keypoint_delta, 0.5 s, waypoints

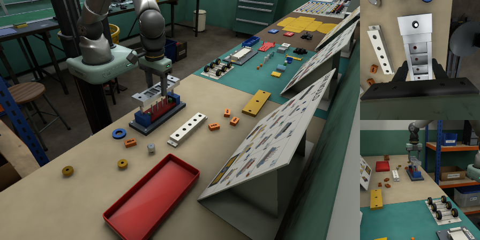R -82 396 671, 0 100 0, -79 0 61, 56. Camera 516, 0 63 78, 100 0 0

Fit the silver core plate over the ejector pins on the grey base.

R500512500492499506508499493
